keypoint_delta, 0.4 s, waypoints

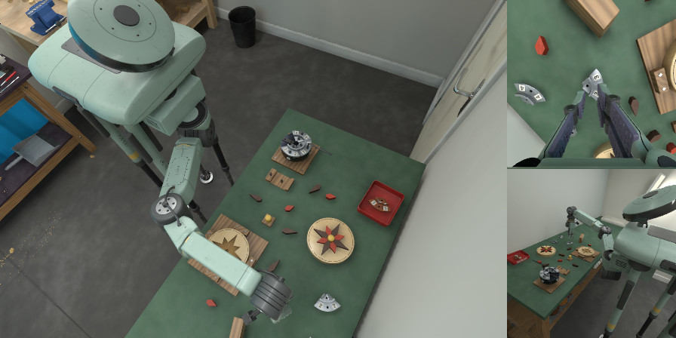R -34 915 59, 0 100 0, -50 0 87, 20. Base. Camera 996, -9 87 48, 99 11 0

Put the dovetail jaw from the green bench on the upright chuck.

R500550501500499500500499500 B500500500
